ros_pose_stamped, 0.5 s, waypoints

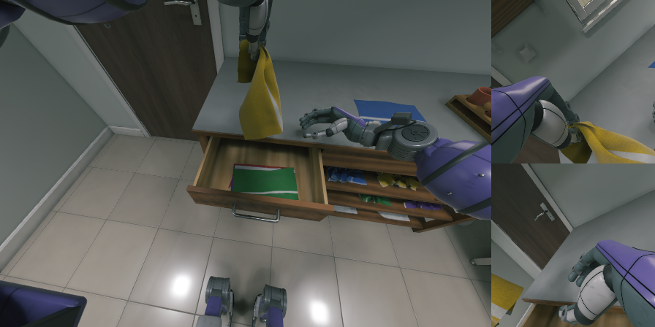R 545 -114 895, -12 92 -37, 99 13 0, 40, tips 15 19 124, 21 74 125, 4 74 125, -13 75 122. L 530 39 1088, 28 -1 -96, -94 20 -28, 0, tips 16 -37 125, 22 -50 126, 3 -48 125, -13 -47 121. Base. Head 8 56. Camera 177 10 1225, 55 8 -83, 14 -99 0
right_pose: {position: {x: 0.5450, y: -0.1136, z: 0.8954}, orientation: {x: -0.546, y: -0.622, z: -0.369, w: 0.422}}
right_gripper: {position: 0.0396}
right_thumb: {thumb_x: 0.0149, thumb_y: 0.0194, thumb_z: 0.1244}
right_index: {index_x: 0.0211, index_y: 0.0737, index_z: 0.1250}
right_middle: {middle_x: 0.0041, middle_y: 0.0743, middle_z: 0.1253}
right_ring: {ring_x: -0.0127, ring_y: 0.0746, ring_z: 0.1218}
left_pose: {position: {x: 0.5297, y: 0.0392, z: 1.0882}, orientation: {x: -0.627, y: 0.766, z: -0.093, w: 0.108}}
left_gripper: {position: 0.0000}
left_thumb: {thumb_x: 0.0159, thumb_y: -0.0366, thumb_z: 0.1251}
left_index: {index_x: 0.0218, index_y: -0.0503, index_z: 0.1257}
left_middle: {middle_x: 0.0026, middle_y: -0.0475, middle_z: 0.1252}
left_ring: {ring_x: -0.0129, ring_y: -0.0470, ring_z: 0.1213}
base: {forward: 0.0000, left: 0.0000, turn_left: 0.000}
head: {pan: 0.140, tilt: 0.978}

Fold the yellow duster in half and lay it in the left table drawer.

right_pose: {position: {x: 0.5574, y: -0.1129, z: 0.8984}, orientation: {x: -0.511, y: -0.648, z: -0.349, w: 0.443}}
right_gripper: {position: 0.0337}
right_thumb: {thumb_x: 0.0149, thumb_y: 0.0227, thumb_z: 0.1239}
right_index: {index_x: 0.0211, index_y: 0.0727, index_z: 0.1250}
right_middle: {middle_x: 0.0041, middle_y: 0.0733, middle_z: 0.1253}
right_ring: {ring_x: -0.0127, ring_y: 0.0729, ring_z: 0.1218}
left_pose: {position: {x: 0.5182, y: 0.0378, z: 1.0886}, orientation: {x: -0.497, y: 0.856, z: -0.107, w: 0.094}}
left_gripper: {position: 0.0005}
left_thumb: {thumb_x: 0.0189, thumb_y: -0.0717, thumb_z: 0.1082}
left_index: {index_x: 0.0192, index_y: -0.0295, index_z: 0.1160}
left_middle: {middle_x: 0.0047, middle_y: -0.0389, middle_z: 0.1199}
left_ring: {ring_x: -0.0127, ring_y: -0.0475, ring_z: 0.1220}
head: {pan: 0.139, tilt: 0.976}
